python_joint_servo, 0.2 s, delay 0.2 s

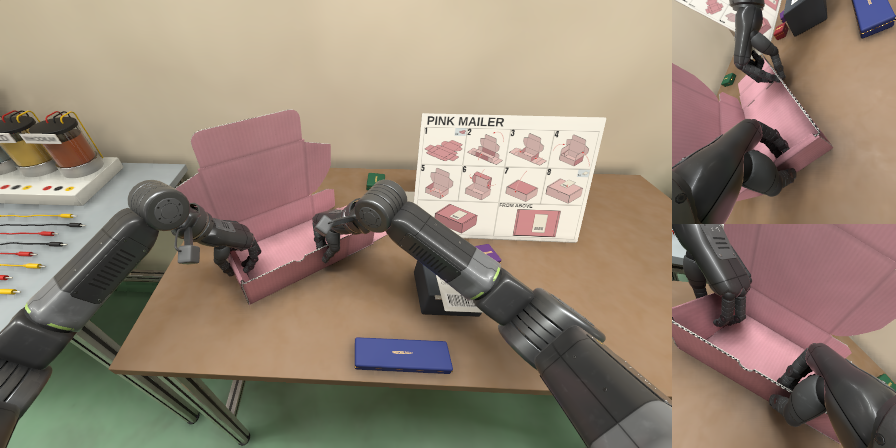R joints 55 17 -55 89 50 -68 23, 516 31 45, -10 19 -98, 82 58 3, 0, tips 18 27 123, 21 39 121, 5 38 120, -10 43 56, -22 42 51. L joints 43 42 -35 100 67 -84 -23, 471 212 42, -4 14 -99, -52 84 14, 15, tips 16 -32 124, 22 -61 124, 6 -64 122, -10 -44 56, -22 -42 51. Torso joints 308. Base. Head 0 42. Camera 84 -2 544, 72 0 -69, 0 -100 0
right.servo_j([0.957, 0.300, -0.952, 1.553, 0.871, -1.188, 0.403])
right.gripper.move(0.000)
right.move_thumb(0.018, 0.027, 0.123)
right.move_index(0.021, 0.039, 0.121)
right.move_middle(0.005, 0.038, 0.120)
right.move_ring(-0.010, 0.043, 0.056)
right.move_little(-0.022, 0.042, 0.051)
left.servo_j([0.754, 0.728, -0.604, 1.754, 1.170, -1.461, -0.400])
left.gripper.move(0.015)
left.move_thumb(0.016, -0.032, 0.124)
left.move_index(0.022, -0.061, 0.124)
left.move_middle(0.006, -0.064, 0.122)
left.move_ring(-0.010, -0.044, 0.056)
left.move_little(-0.022, -0.042, 0.051)
torso.move(0.308)
base.move(0.000, 0.000, 0.000)
head.move(-0.001, 0.734)

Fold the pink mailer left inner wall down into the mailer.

right.servo_j([0.939, 0.298, -0.964, 1.536, 0.851, -1.170, 0.399])
right.move_thumb(0.019, 0.064, 0.108)
right.move_index(0.017, 0.029, 0.115)
right.move_middle(0.004, 0.029, 0.114)
left.servo_j([0.669, 0.753, -0.559, 1.742, 1.210, -1.363, -0.449])
left.gripper.move(0.005)
left.move_thumb(0.017, -0.048, 0.120)
left.move_index(0.023, -0.060, 0.123)
left.move_middle(0.006, -0.068, 0.124)
left.move_ring(-0.010, -0.043, 0.056)
left.move_little(-0.021, -0.041, 0.051)
torso.move(0.307)
